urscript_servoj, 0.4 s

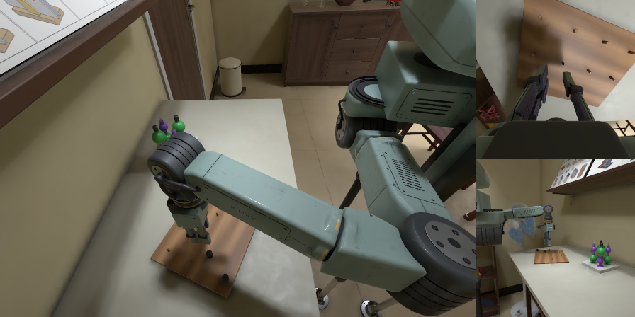R joints -99 99 79 110 77 97 158, 561 311 89, 0 -1 -100, 17 -98 1, 28. Torso joints 601. Base. Camera 392 511 583, 22 -65 -72, -96 -28 -4
servoj([-1.7288, 1.7341, 1.3823, 1.9151, 1.3473, 1.6861, 2.7508])
rq_move(196)
set_torso([0.601])
set_base([0.000, 0.000, 0.0000])

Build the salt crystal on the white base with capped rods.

servoj([-1.7871, 1.6898, 1.4328, 1.9215, 1.4105, 1.6578, 2.8164])
set_base([0.000, 0.000, -0.0001])
